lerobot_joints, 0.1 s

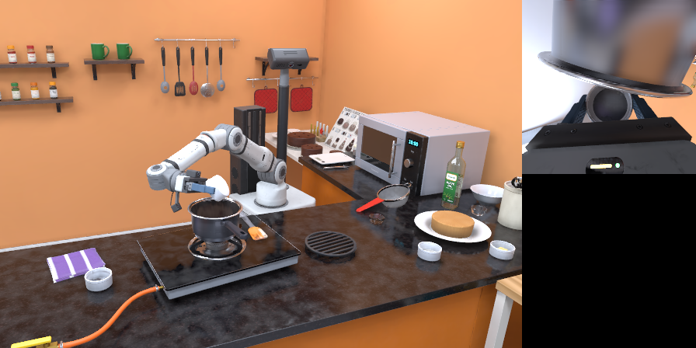R joints 66 51 54 87 98 -123, 531 -521 252, 84 54 -2, -52 80 -31, 75. Torso joints 381. Base. Camera 1650 -1088 740, -79 51 -33, 54 84 2
{"j1.pos": 66.2, "j2.pos": 50.6, "j3.pos": 54.4, "j4.pos": 86.7, "j5.pos": 98.1, "j6.pos": -123.1, "grip.pos": 68, "t1.pos": 380.6, "forward.pos": 0.0, "left.pos": 0.0, "turn_left.pos": 0.0}

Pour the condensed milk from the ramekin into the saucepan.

{"j1.pos": 66.2, "j2.pos": 50.6, "j3.pos": 54.4, "j4.pos": 86.7, "j5.pos": 98.1, "j6.pos": -123.1, "grip.pos": 63, "t1.pos": 380.6, "forward.pos": 0.1, "left.pos": 0.0, "turn_left.pos": 0.0}
